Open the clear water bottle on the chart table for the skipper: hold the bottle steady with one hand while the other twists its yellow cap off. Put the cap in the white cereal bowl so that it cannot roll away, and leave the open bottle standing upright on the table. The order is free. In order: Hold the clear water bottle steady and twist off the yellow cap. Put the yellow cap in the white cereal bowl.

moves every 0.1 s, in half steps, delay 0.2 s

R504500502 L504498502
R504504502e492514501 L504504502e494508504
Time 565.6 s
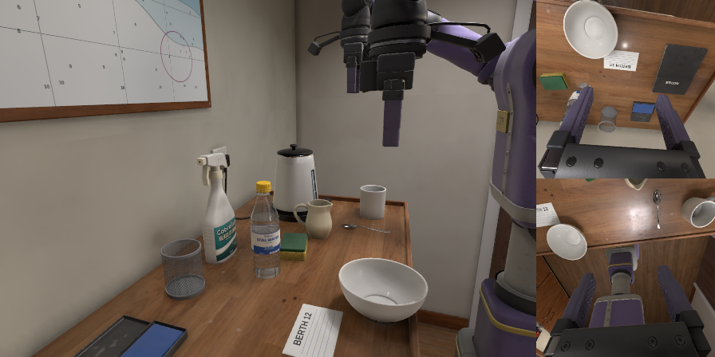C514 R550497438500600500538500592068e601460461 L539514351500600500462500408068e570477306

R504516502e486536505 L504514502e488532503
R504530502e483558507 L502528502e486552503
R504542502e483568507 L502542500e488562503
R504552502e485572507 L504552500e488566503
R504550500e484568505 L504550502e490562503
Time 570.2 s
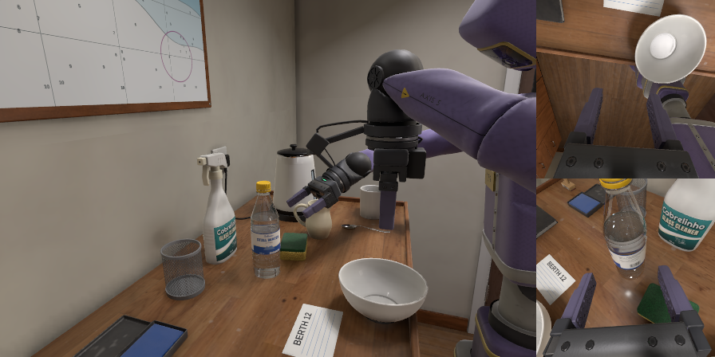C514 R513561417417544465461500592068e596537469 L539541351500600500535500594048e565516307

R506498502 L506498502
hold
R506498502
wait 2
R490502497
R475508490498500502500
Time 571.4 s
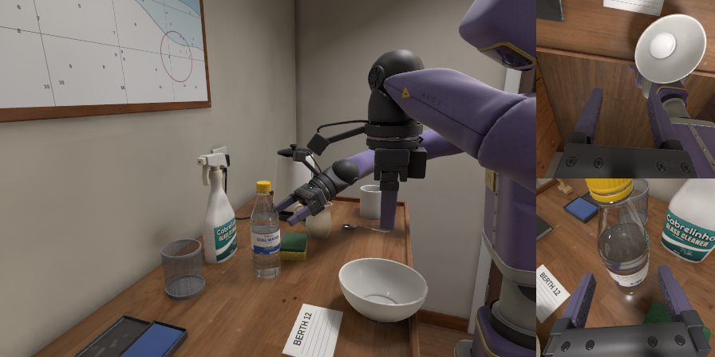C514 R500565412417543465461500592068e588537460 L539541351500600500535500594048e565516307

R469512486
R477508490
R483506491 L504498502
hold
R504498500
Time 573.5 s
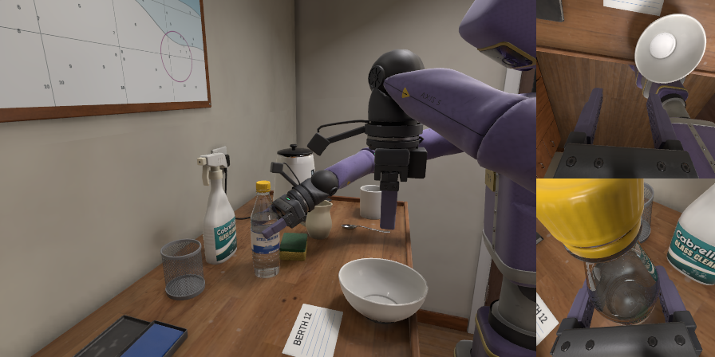C514 R491569409417543465461500592059e581534448 L539541351500600500535500594048e565516307

R508498499500500500497
R508496499500500500497 L502496502
R508482499500500500497 L499488510
R510464499500500500497 L492480523
R518440505500498500497 L481468542
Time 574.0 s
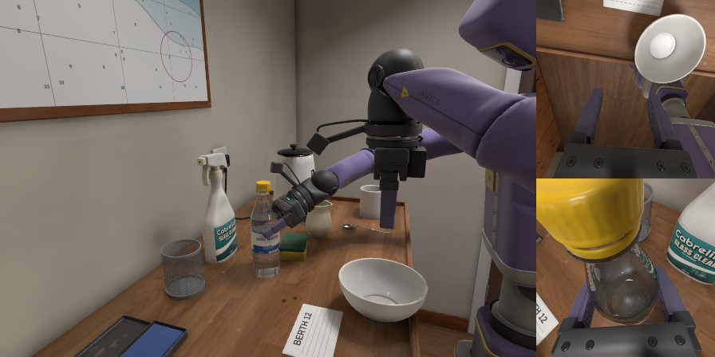C514 R491567409417544465461500592059e581534448 L538540353500600500535500594048e564516308

R531422510500496500497 L472460556
R551418516500492500497 L465462567500502502500e457458566
R568424519500488500500 L460468573e462452573
R575444504500482502497 L456478580e470452575
R571474480500478502500 L454486580e474454582
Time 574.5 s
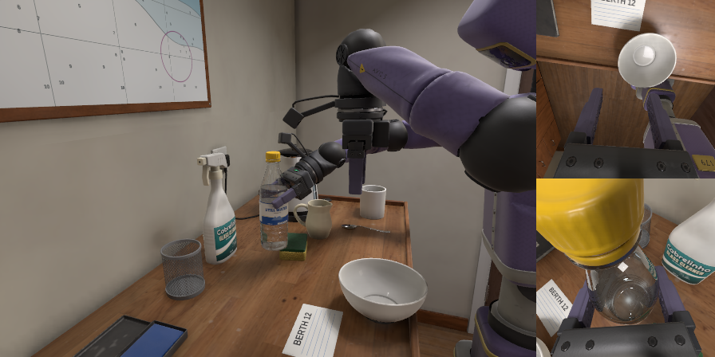C514 R501549412419544461456500590058e587523462 L530531368500600500536500593048e553508323

R544518452500478500500 L452494580500500502500e479460590
R515556437500482500497 L452498578e484472596
R501568436500486500500 L454500572
R502562444500490500500 L461500565500502502500
R505544459500492500497 L476500548
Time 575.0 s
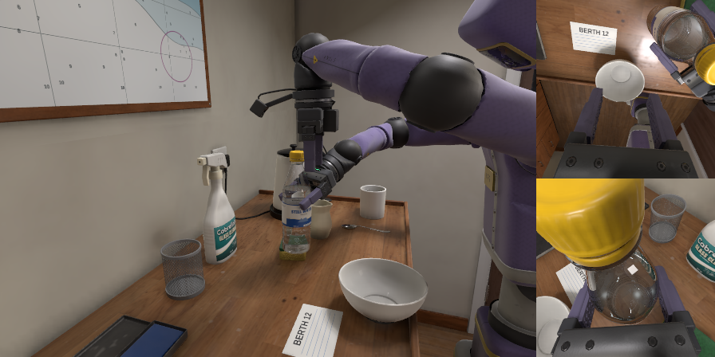C514 R509556401427544448442500581058e587527461 L516529389501600500536500593048e549498346

R506526475 L488500531
R507510487500498500497 L497500514
hold
hold
hold
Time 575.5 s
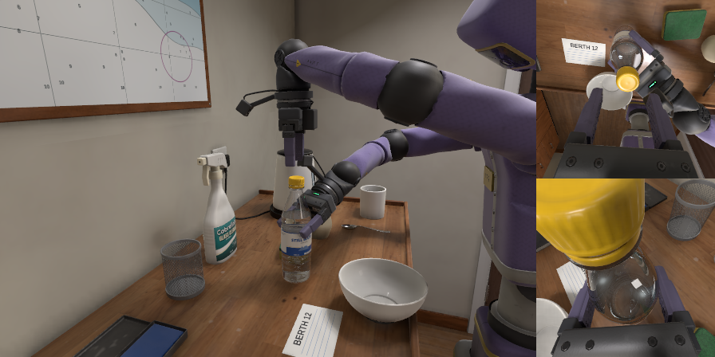C514 R508563394429544445439500579058e584531456 L511529397500600500537500593048e549498357

R506498500498500500497
hold
R508498499 L508500499
hold
hold
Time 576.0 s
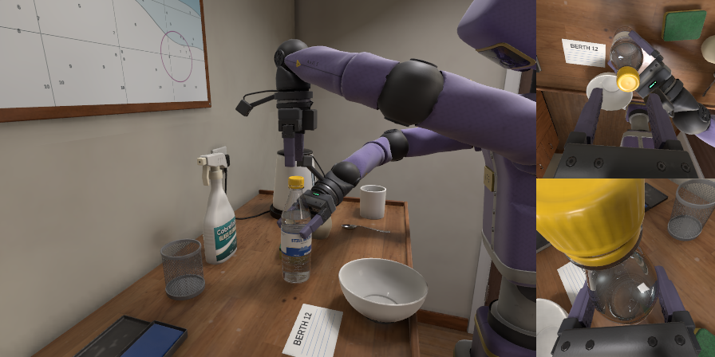C514 R508563394429544445439501579058e585532456 L511529397500600500537500593048e548498357

L506500500
hold
L506502500
L506512502
R506496500500500500497 L506524504
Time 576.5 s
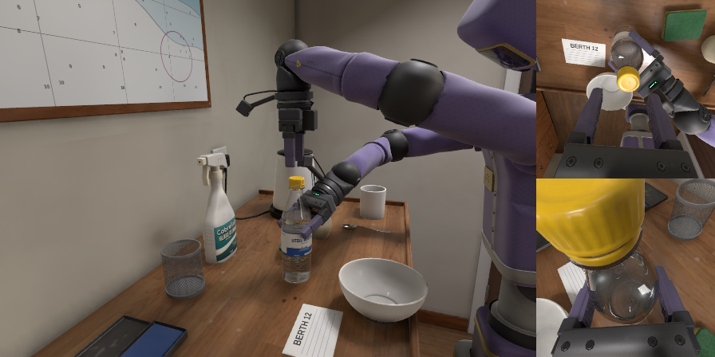C514 R508563394429544445439501579058e585532456 L511530397500600500537500593048e548498356

L506532504498500498500
L506534504
L506530504
R508498499 L508524499
hold
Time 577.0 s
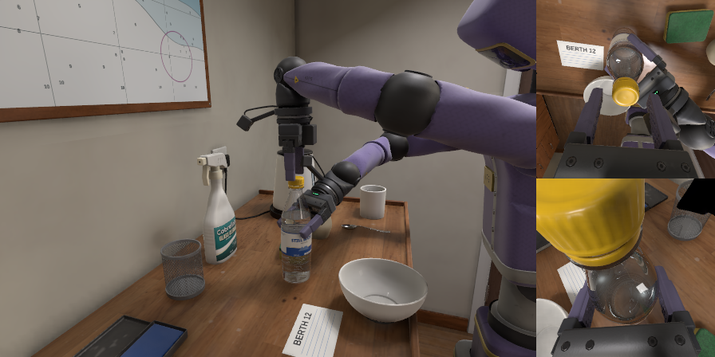C514 R508563394429544445439501579058e584531456 L511538398501600499537501593048e547503356

L506502500
hold
L506500502500500500460
L506498500500500500460
L506498500500500500460
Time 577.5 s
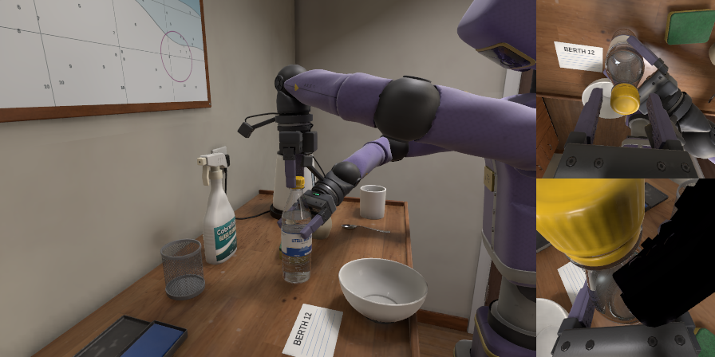C514 R508563394429544445439501579058e585532456 L512540397501600499537501593048e547504355

hold
L506500500500500500466
hold
L504498502500488500500
L504498502500468502500
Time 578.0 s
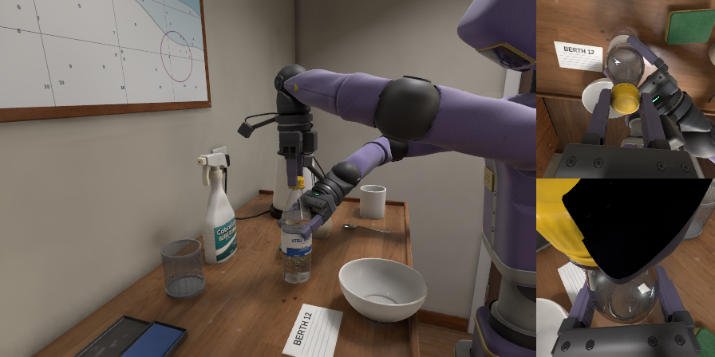C514 R508563394429544445439501579058e585532456 L512540397501600499536501593030e547504355

L506498500500440502500e501496508
L504498500500414502500
L504498500498400502500
L504498502498396502500
L506498502498396502500e503494512
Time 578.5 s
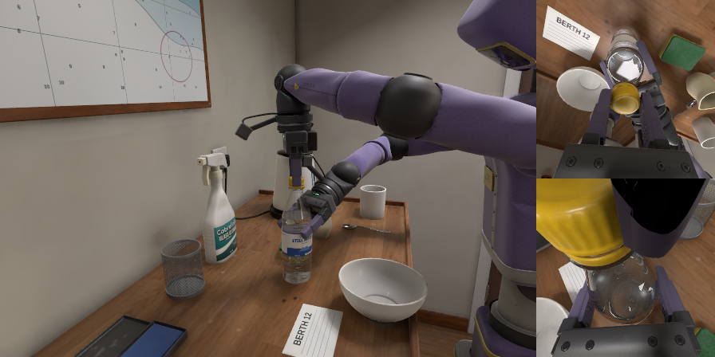C514 R508563394430544444438502579058e584531456 L512540397501600499477501597030e547503355

L506498502498396502500
L506498500498396502500
L506498500498396500500
L506498502498396500500
L506498502498396500500e503494516
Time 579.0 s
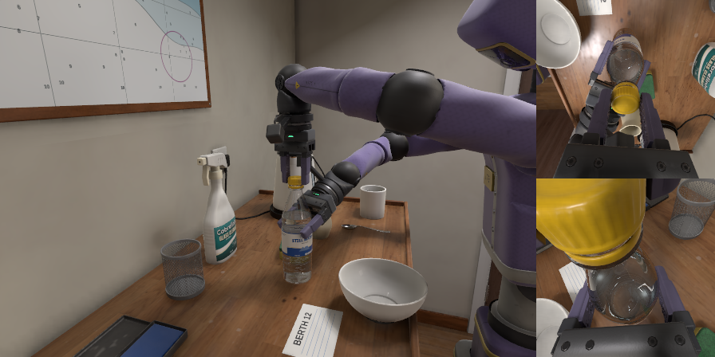C514 R508563394430544444439502579058e585531456 L512539397501600499403501525030e547502354

R506496500504500504500 L506496502498398500500
L506496502498398500500
L506498502500396500500
L506498502500396500500
L506498502500396500500e503494514
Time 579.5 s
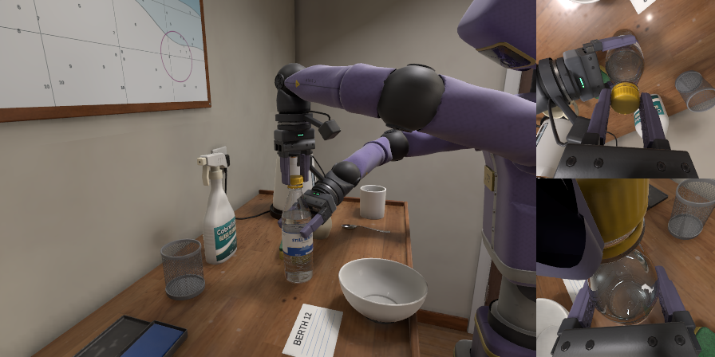C514 R509563395429544445439502579058e585532457 L511539397501600499419500441030e548500355

L506498502500396502500
L506496502500398502500
L506498502500396502500
L506498502500396502500
L506498502500398502500e505494512
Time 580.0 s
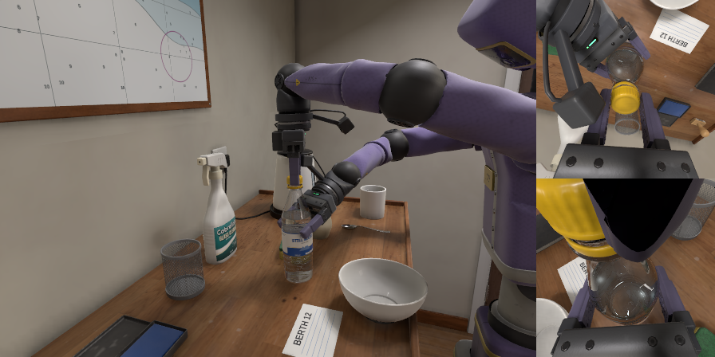C514 R508563394429544445439501579058e585532456 L512539397501600498514498401030e548498355

L506498502500398502500
L504496502500396504500
L504498502500396504500
L504498500500396504500
L504498500500396504500e503496510
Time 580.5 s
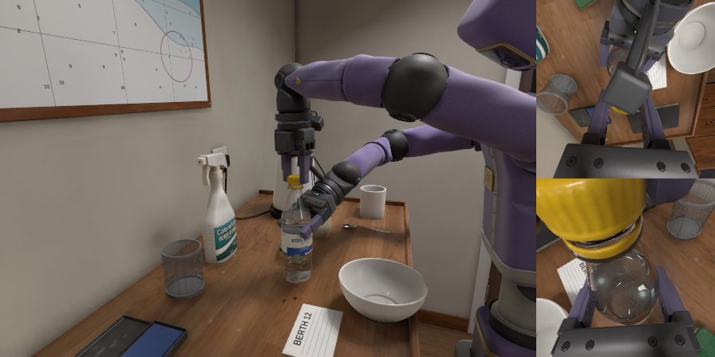C514 R508563394429544445439500579058e585532456 L512539397501600498585498448030e549497356

L504498500500398502500
L506494502500422502500
R506498500500500500497 L506492502500462502500
L506492500
L506494500
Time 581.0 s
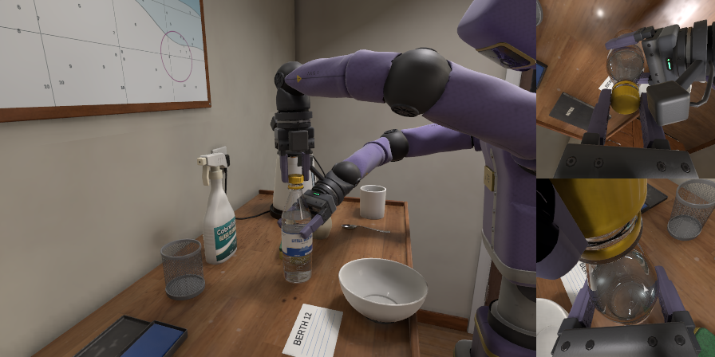C514 R508563394429544445439500579058e585532456 L512538398501600499598499521030e550495356

R506498500500500500497 L506498500500500500500
hold
R508496499500500500497
L506498500
hold
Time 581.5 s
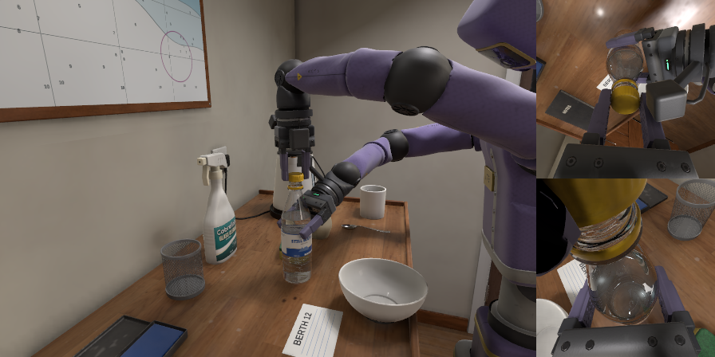C514 R508563394429544445439501579058e585532456 L512538397501600499598499521030e550495356

R506498502
R506498502500500502497
hold
hold
hold
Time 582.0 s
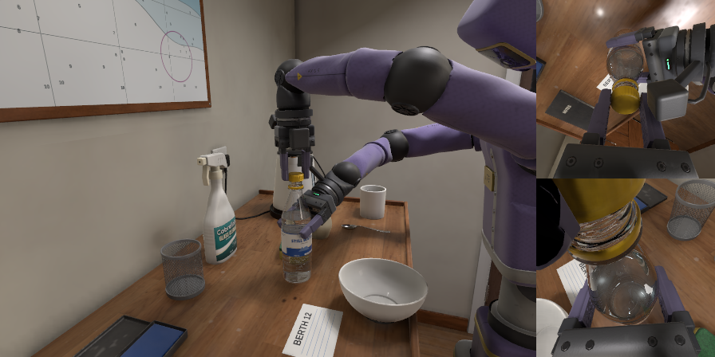C514 R508563394429544445439500579058e585532456 L512537397501600499598499521030e550495356

L506480500
R504496502 L510468497500502500500
R495494510500506500500 L523488490500512500500
R480490522500512500500 L537518481500524500500e499496466
R459484537500520500500 L544538472500532500500
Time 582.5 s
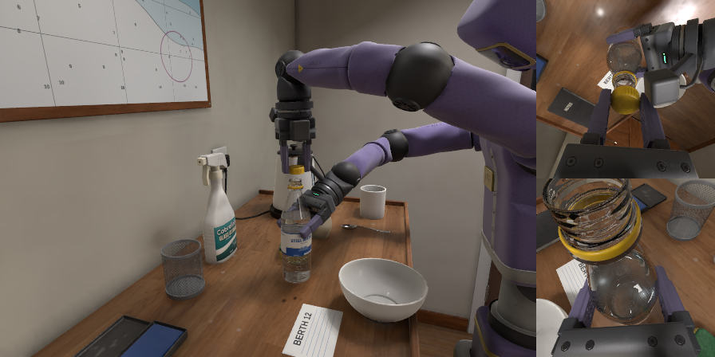C514 R507563395428544446440500580058e585532456 L513534397501600499599499517030e551493354

R444480551500526500500 L550548470500536500500
R446490552498528500500 L552550470500538500500
R455502546498526502500 L552550472500538498500
R478520528500516502500 L552552472500538498500
R497534512 L552552472500538498500
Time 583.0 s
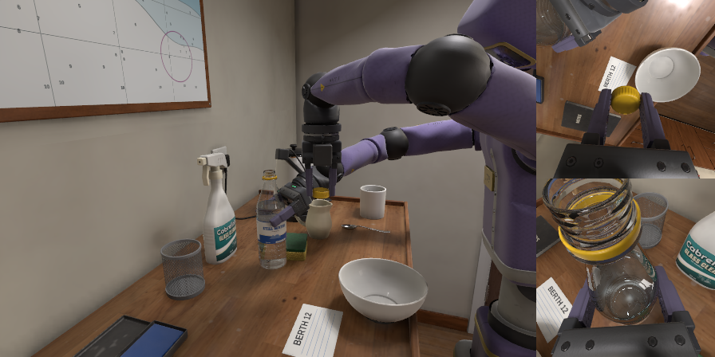C514 R492562408417543464460500592058e581531451 L527548388500600499598500480030e551495339

R506532504 L552550472500536498500
R510524499500500498510 L552550470500536500500
L550550470500536500500e506520469
R510500499 L550550472500536500500e504520478
L546548474500536498500e504522476
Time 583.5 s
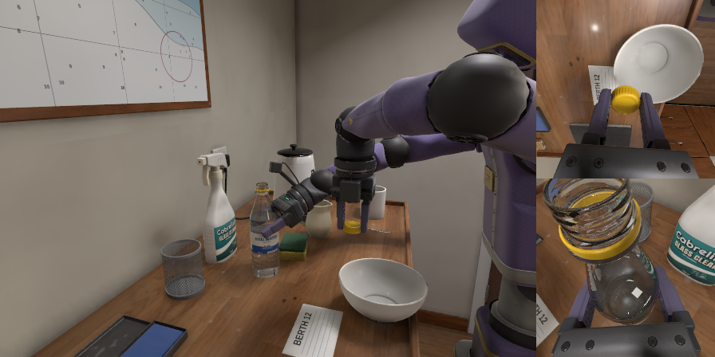C514 R491568409417544465461500592068e581534448 L540563380500600500585500447030e553501328

L542542477500532498500
L533532481500524500500
R510498501 L523520488500516500500
R525494506 L514508495
R541488515
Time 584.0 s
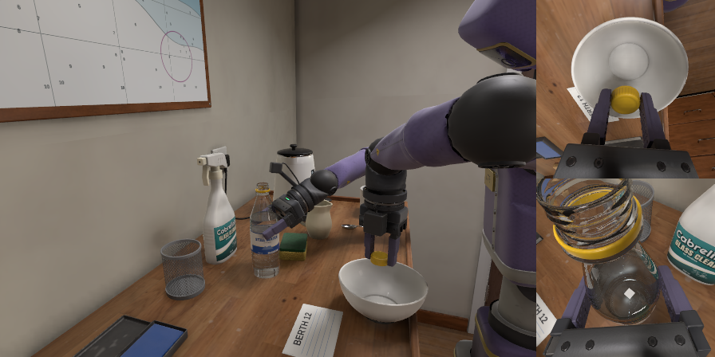C514 R492569409417544465461500592068e581534448 L548572374500600500570500429030e554506322

R560482523
R574476528
R581472530
R576472528
R560478523
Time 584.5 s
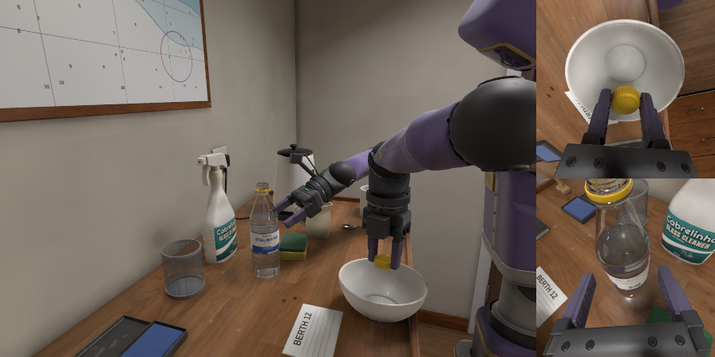C514 R509562416417544465461500592068e592537464 L548572375500600500570500429030e554506322

R539484515
R521492506
hold
R504498500
hold
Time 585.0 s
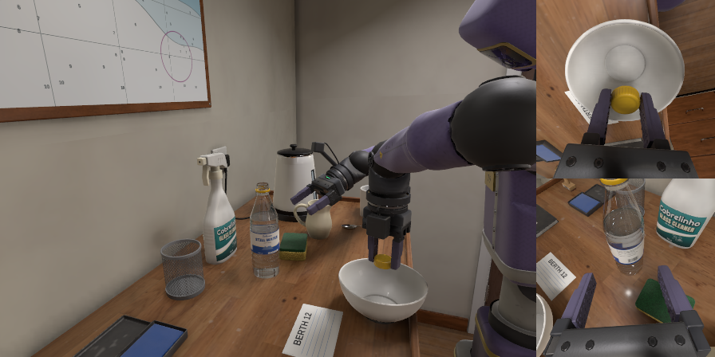C514 R516560419417544465461500592068e599536471 L548572375500600500571500429030e554506322

hold
hold
L502498500
L500498500
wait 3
L502518500
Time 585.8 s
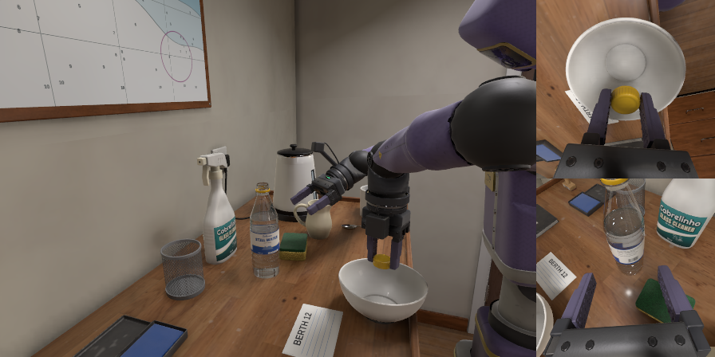C514 R516560419417544465461500592068e599536471 L548572375500600500571500429030e554506322

L502538500e490526505
L502556498e489538507
L500568498e487542511
Re498496498 L502566500e489544513
L504556500
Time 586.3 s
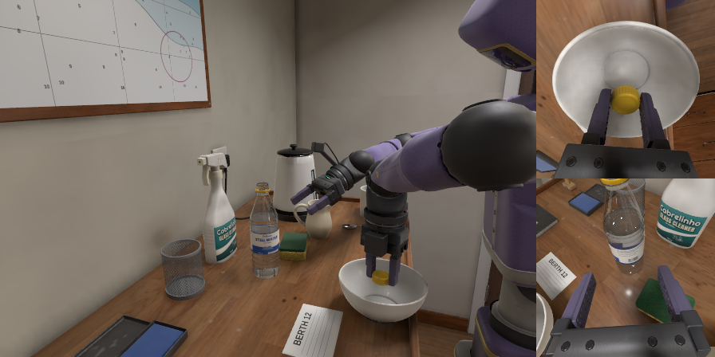C514 R516560419417544465461500592068e599536471 L547584374500600500571499429030e552514323

L504538500
L502522500500502502512
hold
L504500502500500500500
hold
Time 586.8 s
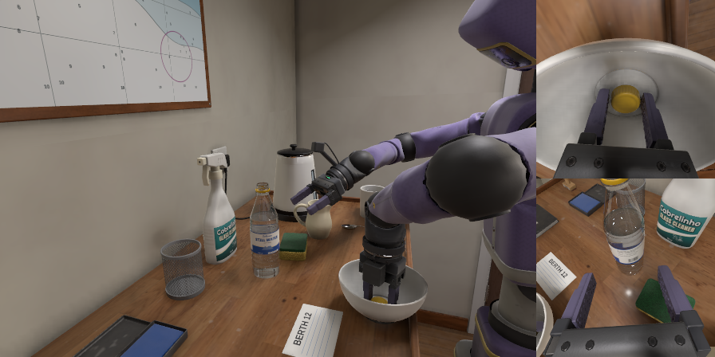C514 R516560419417544465461500592068e599536471 L547594374500600500570500429042e551519325

hold
L502498500
L502494500
L502480500
L504464500
L504442500
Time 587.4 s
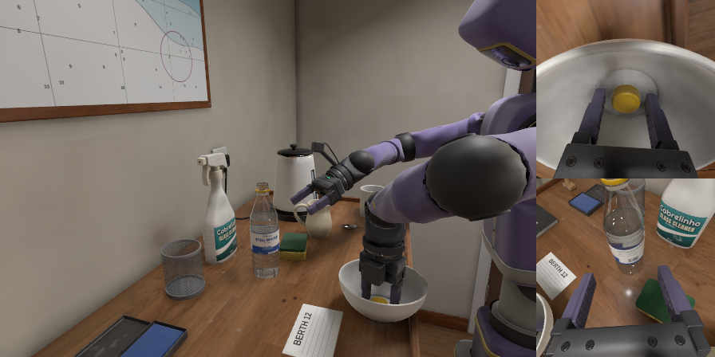C514 R516560419417544465461500592068e599536471 L547592374500600500570500429042e551519325

L502420502
L502408502
L504404502500500500526
L504406500e512460495
L502416500
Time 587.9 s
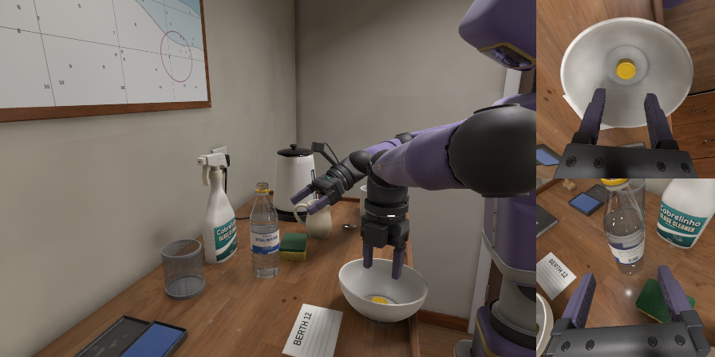C514 R516560419417544465461500592068e599536471 L548568374500600500570501429046e555510320

L502438502
L502460502
L502480502
L502492500
hold
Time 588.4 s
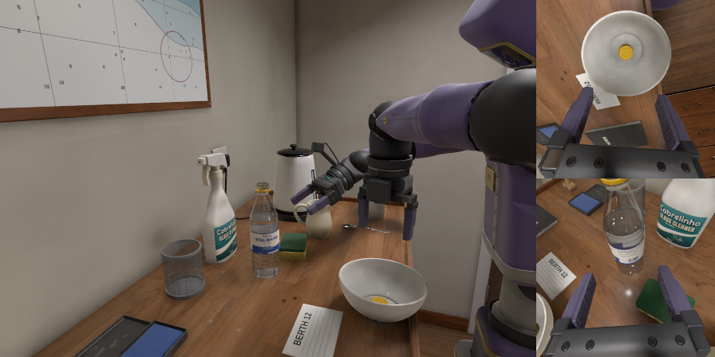C514 R516560419417544465461500592068e599536471 L548556374500600500570500429068e557504319

hold
hold
hold
hold
hold
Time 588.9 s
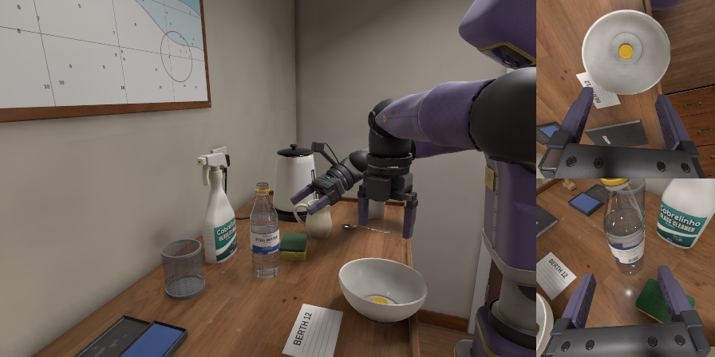C514 R516560419417544465461500592068e599536471 L547556374500600500570500429068e557504319

hold
hold
hold
hold
hold
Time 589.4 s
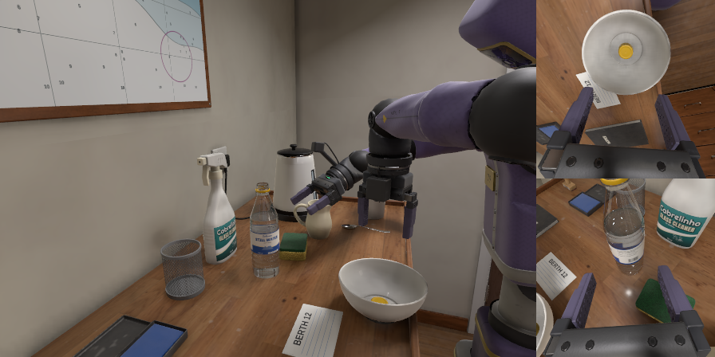C514 R516560419417544465461500592068e599536471 L547556374500600500570500429068e557504319

done
